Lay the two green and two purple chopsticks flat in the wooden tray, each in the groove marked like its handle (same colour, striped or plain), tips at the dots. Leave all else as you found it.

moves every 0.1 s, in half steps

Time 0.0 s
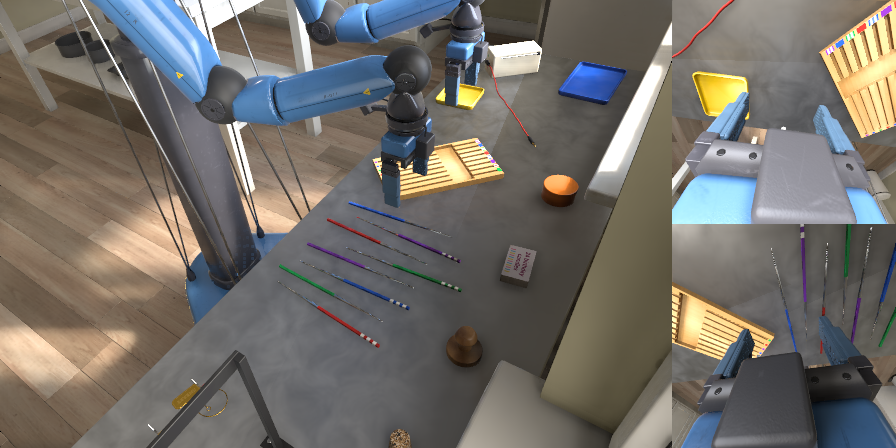C544 R519652425500600500440500420094e441604442 L561652506500600500440500420094e487612529

R500500500500500500460
R500496486500500500460 L496482507501498496500
R500490464500498500460 L490456520498496489500
R500482431500494500500 L479428536494492480500
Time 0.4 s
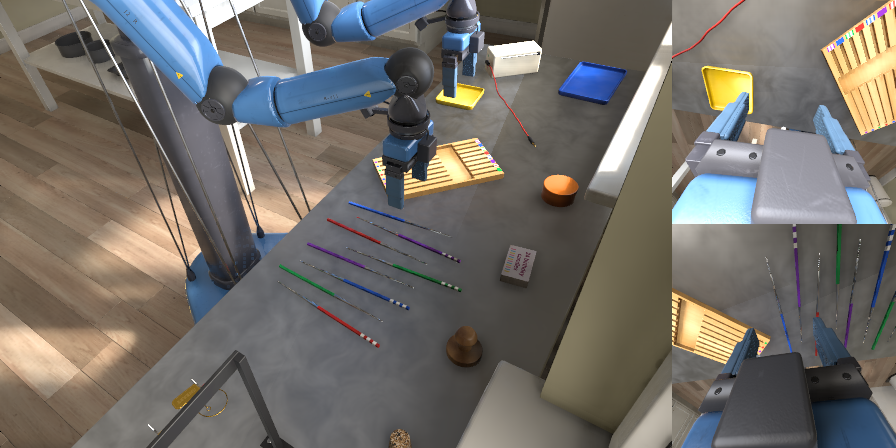C544 R519651420500600500442500419071e442604440 L560646509506600499442502418094e485613530

R499476399500492500460 L469404551494488470500
R498476386500492500468 L464406555493488467500
R498482394500494500500 L464426551493488471500
R500488416498496499500 L470454538494490480500
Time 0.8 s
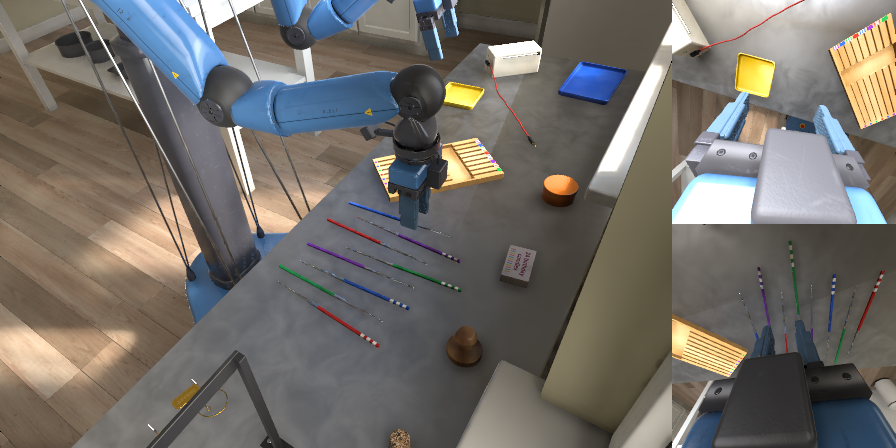C544 R519647397500600501446500416032e446599430 L552628520529596495451510413094e471616535

R502494442498496499500 L481476526497492486500
R502498468 L490492515498496492500
R500498488 L497498508
hold
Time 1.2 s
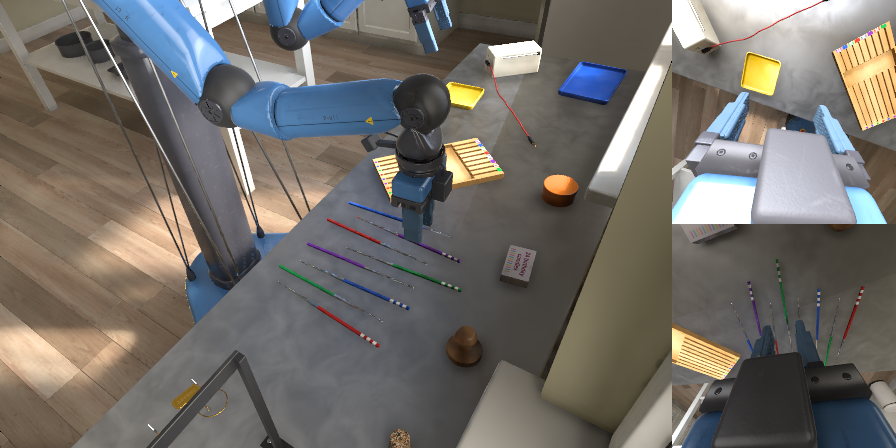C544 R519646391500600500447500415032e448597426 L550626522534594494454511412094e465616537

hold
hold
R500506500 L498506499
R500518500e500518500 L498518499e497518501
R500534500e500534500 L500534500e500536500
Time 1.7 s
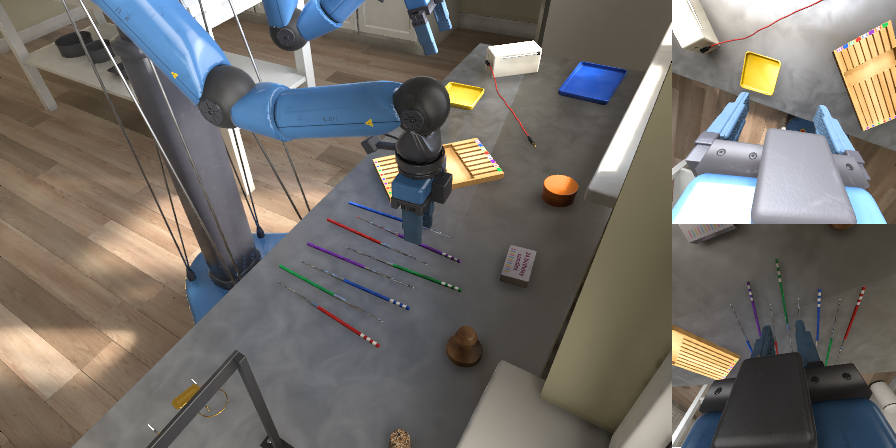C544 R519648391500600500447500415032e448598426 L550628522534594494454511412094e465617537

R500546500e500542500 L500546500e497544501
R500550500e500540500 L500550500e494542501
R500544500e500540500 L500544500e497540501
R499536502e500540500 L500536500e500540500
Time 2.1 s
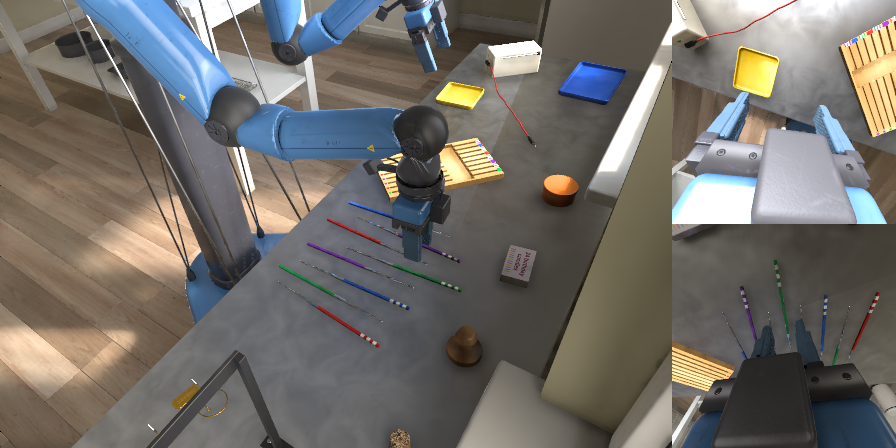C544 R519658391500600500447500415032e448607426 L550637522533594494454511412094e464626537

R499532502e500540500 L499532502e503540499
R500526500e503538499 L499524502e508538498
R500510500 L500510500
hold
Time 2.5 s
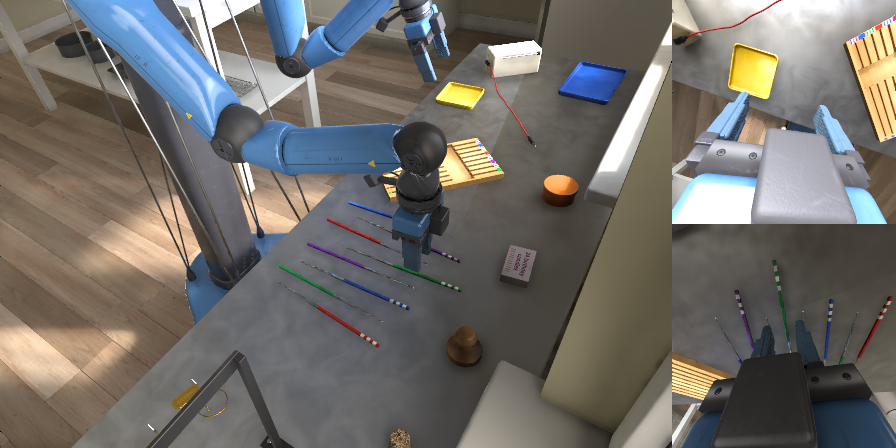C544 R519664391500600500447500415032e448614426 L550644523534594494454511412094e466634537

hold
hold
hold
hold
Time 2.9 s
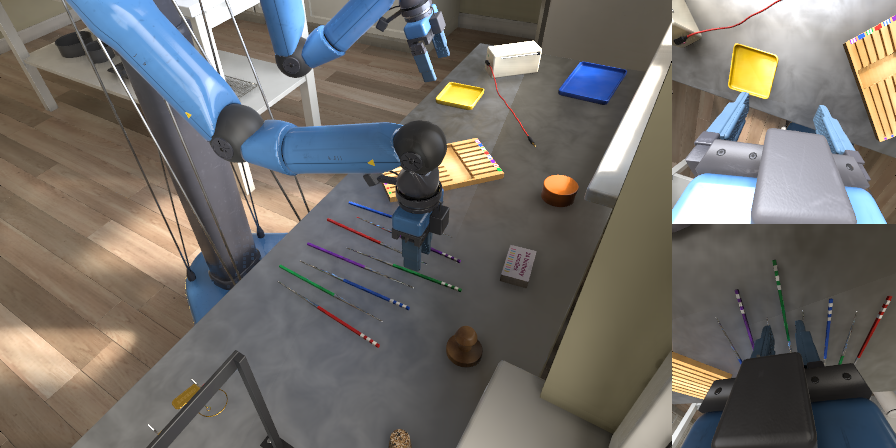C544 R519664391500600500447500415032e448614426 L550643522534594494454511412094e465633537

hold
hold
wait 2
R502516497500500500488
R507532493500502500500
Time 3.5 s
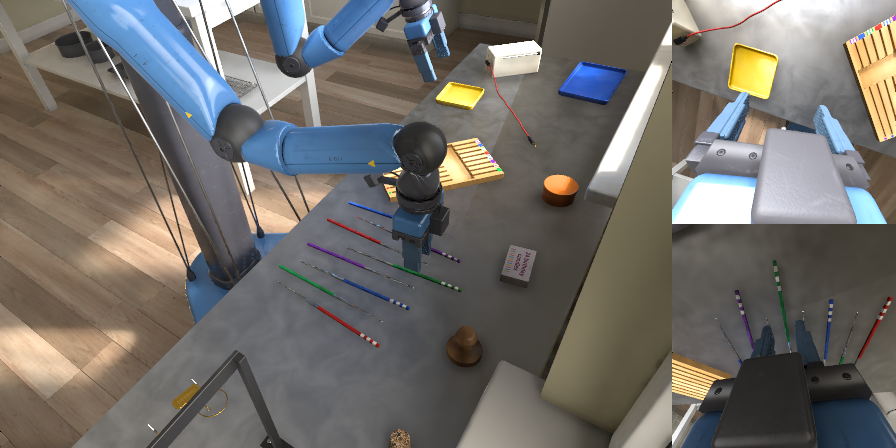C544 R519664391500600500447500415032e448614426 L550643522534594494454511412094e465633537

R507538493
R506534494500502500500
R504526498
R501514498
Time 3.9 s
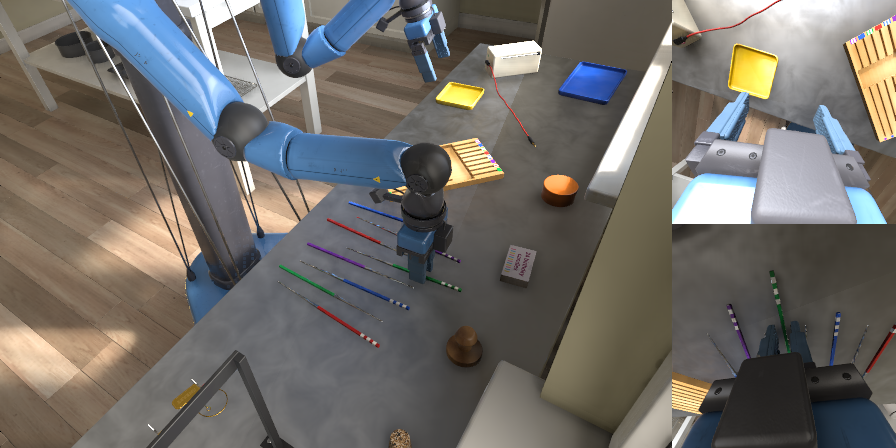C544 R521673389500600500446500416020e449613425 L550643522534594494454511412094e465633537

R500506500
hold
hold
R500500500500500500480
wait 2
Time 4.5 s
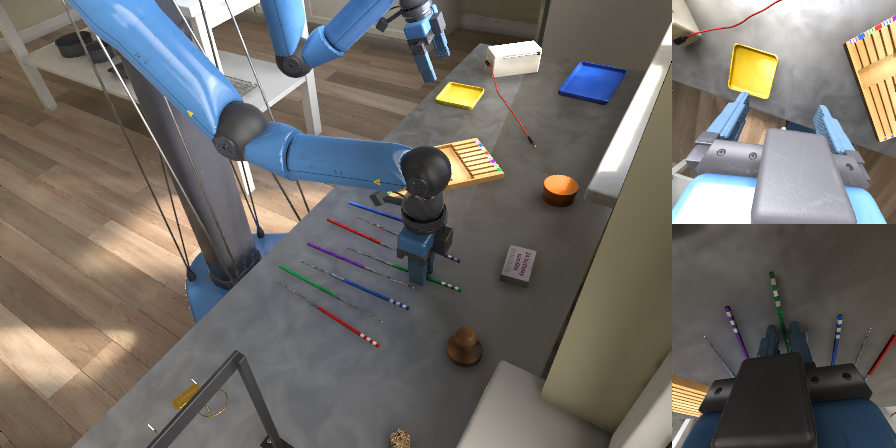C544 R521674389500600500446500416020e449613425 L550643522534594494454511412094e465633537

hold
hold
hold
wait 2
R499488502
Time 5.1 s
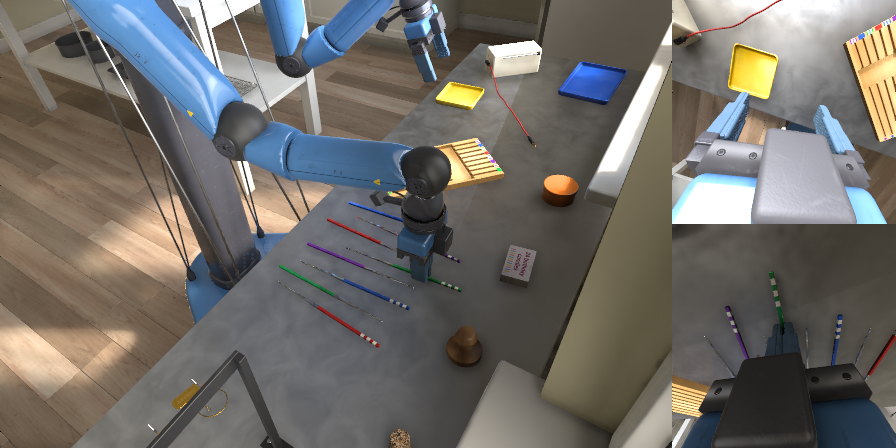C544 R521674389500600500446500416004e449613425 L550643522534594494454511412094e465633537

R499474504
R506466520500494500500
R515462543500488500500
R526466574500480500500
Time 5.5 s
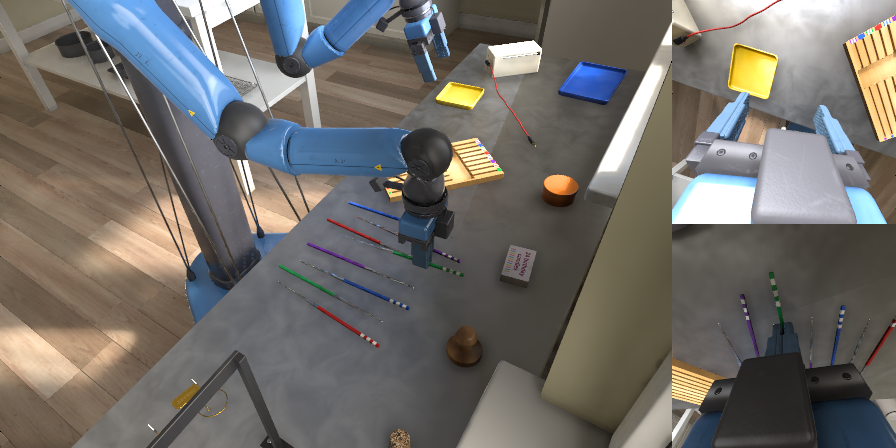C544 R521668392500600500448500414004e449613427 L550643522534594494454511412094e465633537

R536474598501474498500
R540482610501472498500
R540488614501470498500
R541494616499470497500
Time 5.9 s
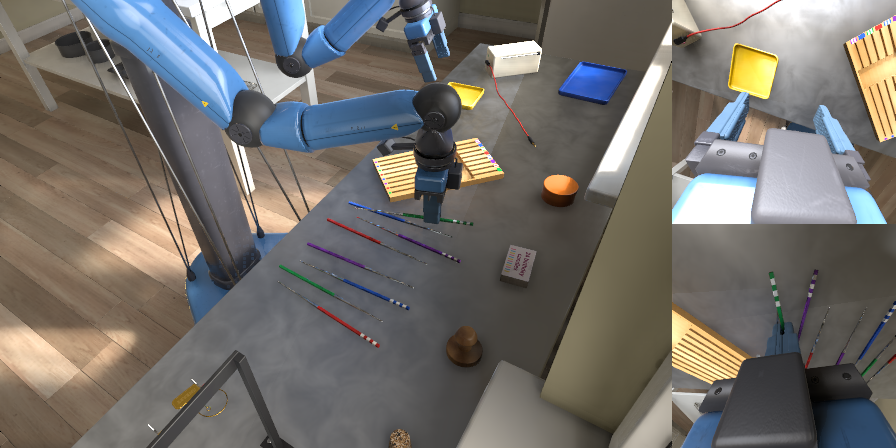C544 R530663417501600500469500405004e453613437 L550643522534594494454511412094e465633537

R541498616499470497500
R540502617501468498500
R539506616501468498500
R540508614501470496500
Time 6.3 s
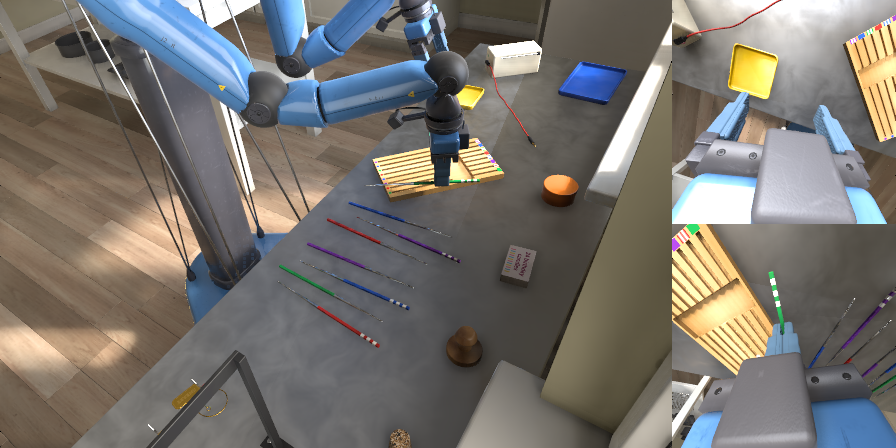C544 R539663443502600500492500400004e458610447 L550643522534594494454511412094e465633537

R539510612501472496500
R536510602499472497500
R532510590499476497500
R524508566501484498500
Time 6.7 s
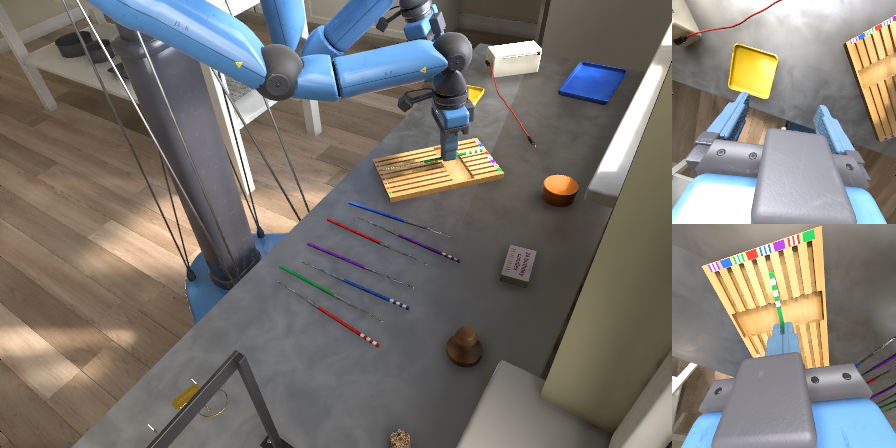C544 R547666465504600500513500401004e465603457 L550643522534594494454511412094e465633537

R516504541501488498500
R507502519
hold
hold
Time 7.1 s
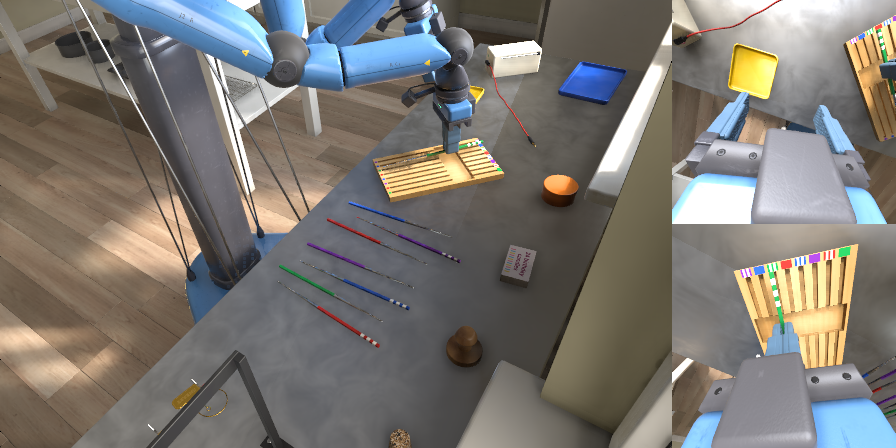C544 R549667471505600501518500402004e468600460 L550644522534594494454511412094e465633537

hold
hold
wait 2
R500504500
R500508500
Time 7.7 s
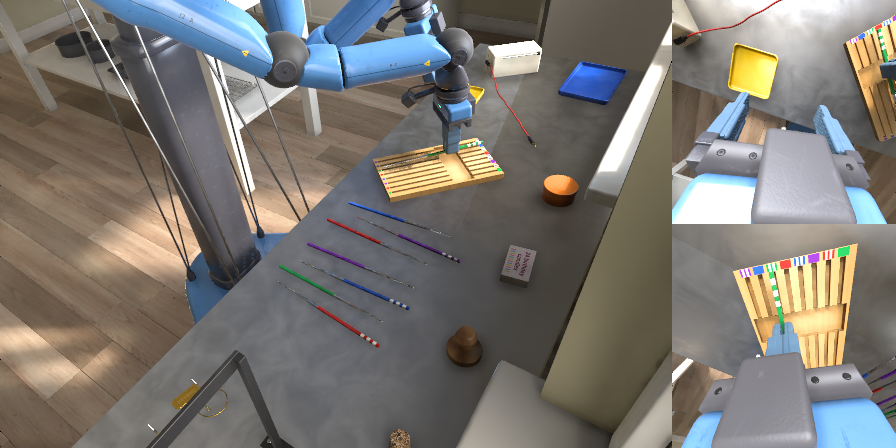C544 R549667471505600501518500402004e468599460 L550643522534594494454511412094e465633537

R499510502
R497512501
R496512499499500502500
R496510499498500506500
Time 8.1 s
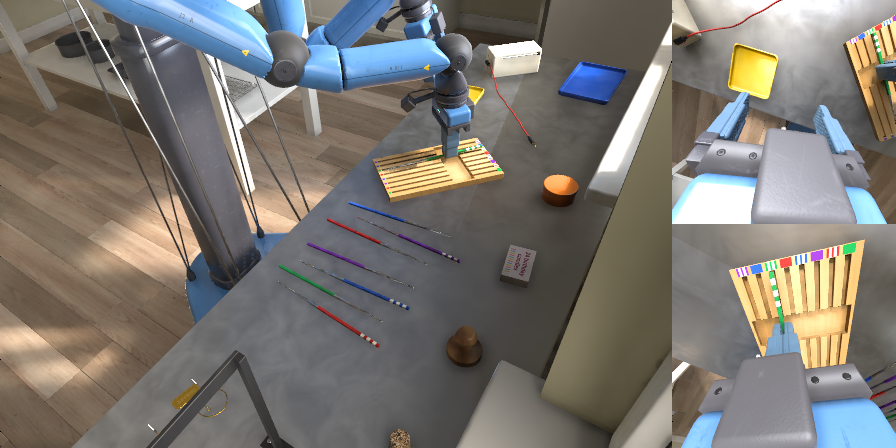C544 R549670471504600501518500402004e468599460 L550643522534594494454511412094e465633537

R498508499500500507500
R500506500498500506510
R500502500499500504506
hold
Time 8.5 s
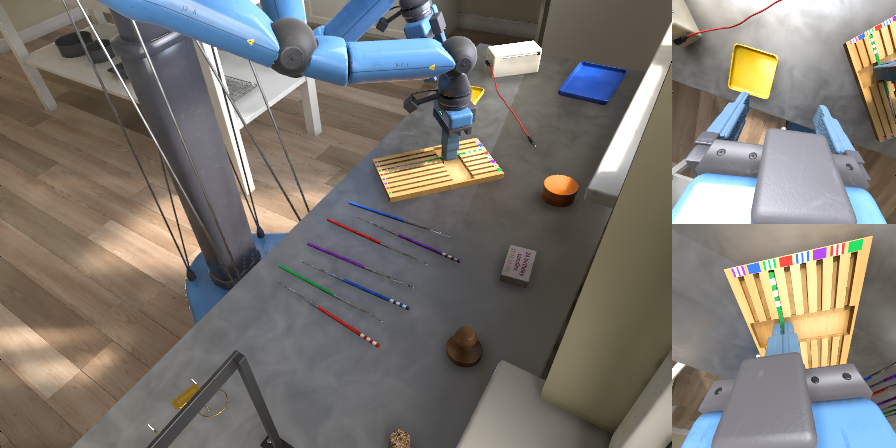C544 R549671471500600500518500402004e472594461 L550643522534594494454511412094e465633537

hold
hold
hold
hold
hold
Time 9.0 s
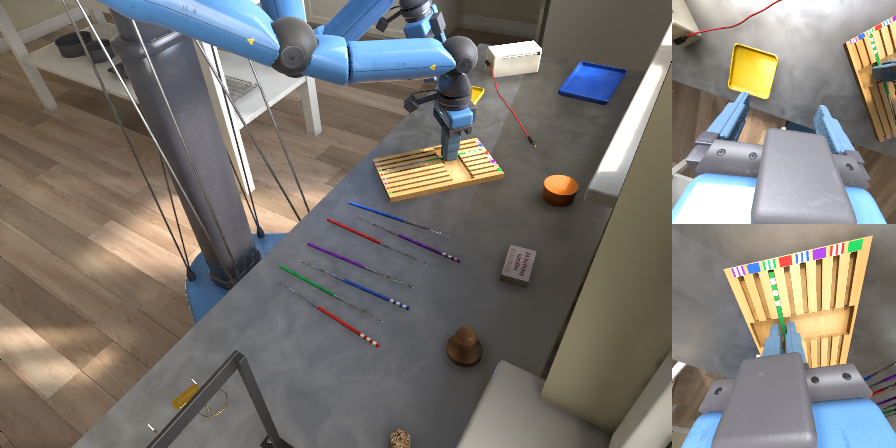C544 R549671471499600500518500402010e472594461 L550643522534594494454511412094e465633537

R500490500
R499478497500502500540 L499500497500500500460
R495468475498504499540 L502500482500500500460
R489462447497510498540 L504500464501500503460
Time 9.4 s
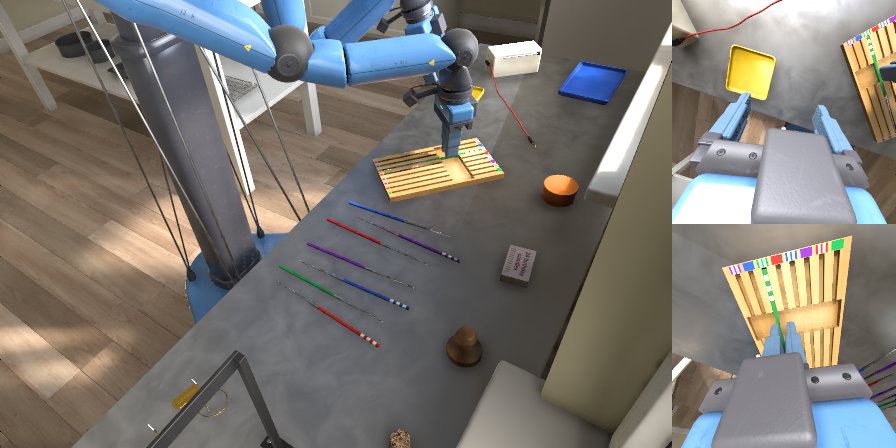C544 R548667469500600500517500401010e470597459 L550644521534594494454511412090e466633536

R479462412496516499540 L506502439501502506460
R470464385496522499540 L506502418501502506460
R460470371496524499540 L501506403501502506471
R453476371494524498540 L496506400501502506500
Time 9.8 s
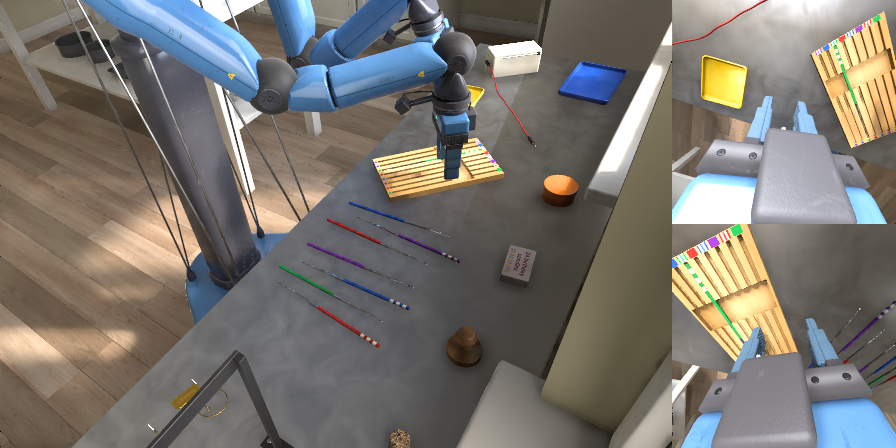C544 R541658443501600496499496400067e462607450 L551645501529596495452510413032e473633533

R445480376494526498534 L490506398499502504500
R442484381495526497500 L483508398498504506500
R437486385493526496500 L476510398498504506500
R431486390492526497500 L470512397497504505500
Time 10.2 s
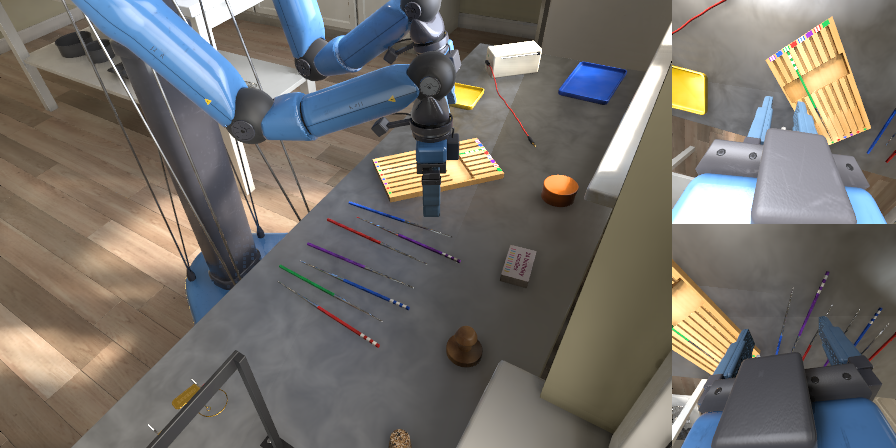C544 R528655417503600492480492402094e452615440 L547647479525597495450508414032e478631525

R426488397494526498500 L462512397498502506500
R423488402495526497500 L455512397500502507500
R419488409495526497500 L448512397499504509500
R415488414493524496500 L441514400499504509500
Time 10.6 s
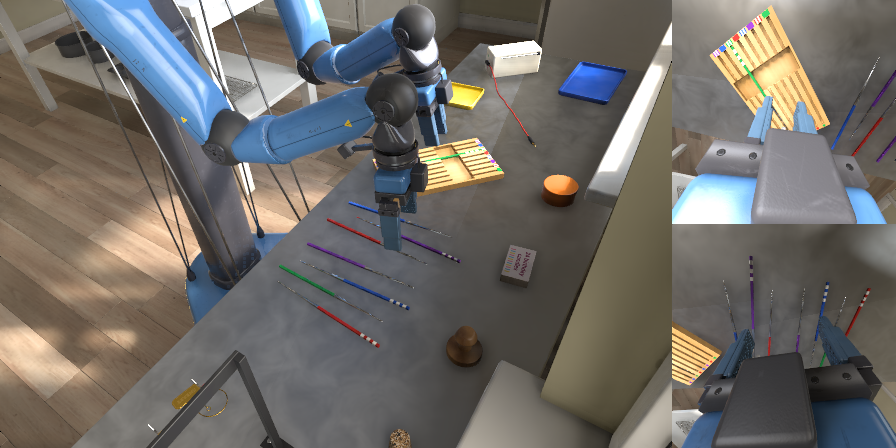C544 R511652396504599487461490408094e441621433 L537650456520598495448506415032e480629516

R414488420493524496500 L434514404501502510500
R411488425494526494500 L427516407502502511500
R408488433494526494500 L420516410504504512500
R406490439494524494500 L414518413506504513500
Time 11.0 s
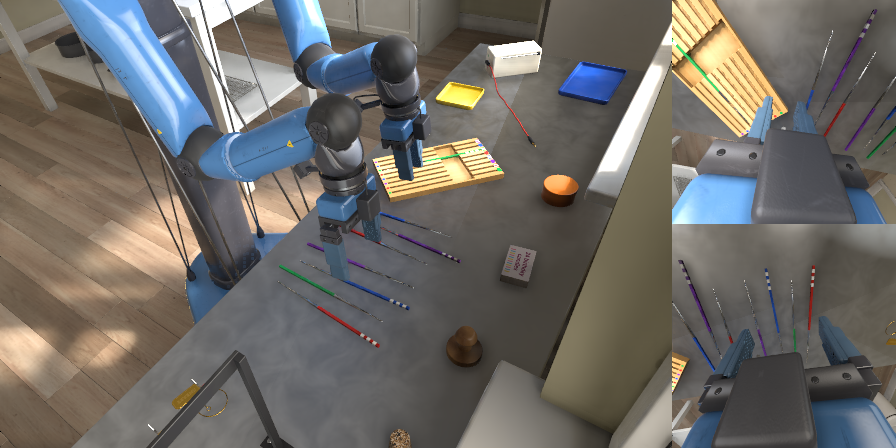C544 R491649380506598482444489418094e429626431 L521654436512599498446504416032e480625504

R406490446494524494500 L407520415504502512500
R405490452494526494500 L402522419502502508500
R403490458496526495500 L396522425500504507500
R402490464496524495500 L392524432499504509500
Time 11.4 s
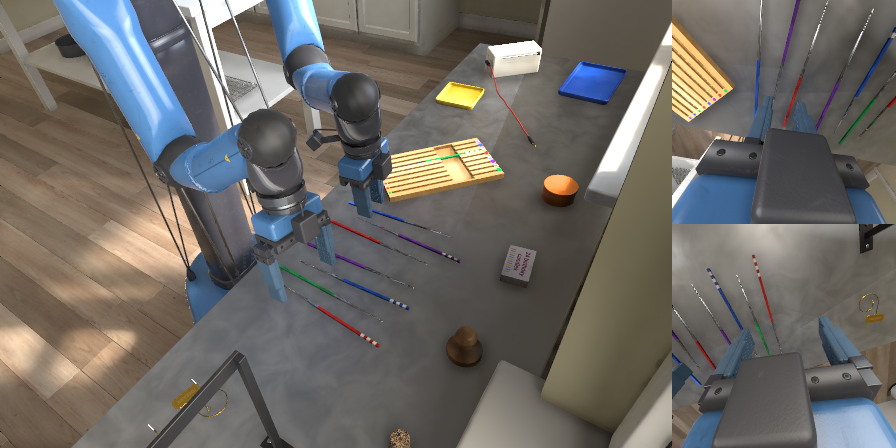C544 R473647371507597479430490429094e417629432 L502658420506600500444503417032e475621494

R403492470494524494500 L397526442499502509500
R404492475495526492500 L409524453500502507500
R406494484497526493500 L431516467
R407494489497524493500 L454510479499500504500
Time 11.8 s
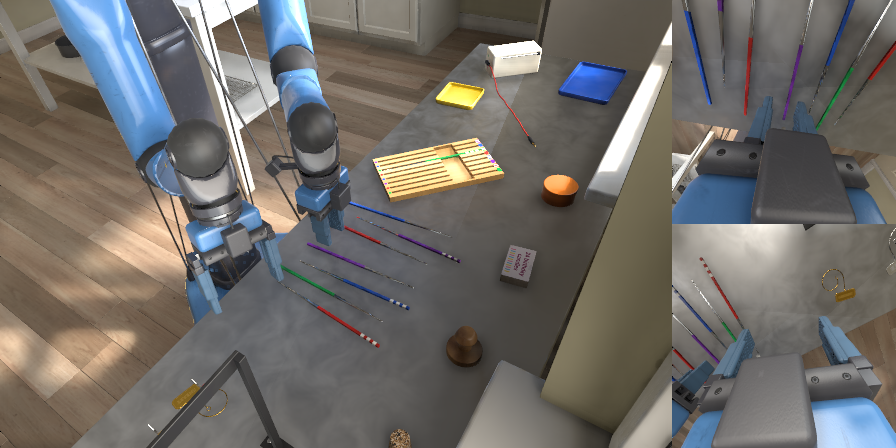C544 R449646365509596474416493445094e407632436 L481663409501600501443501418032e469618487

R406494494497524493500 L478506490
R410494499497524493500
R421496503497522493500
R432498506496518495500
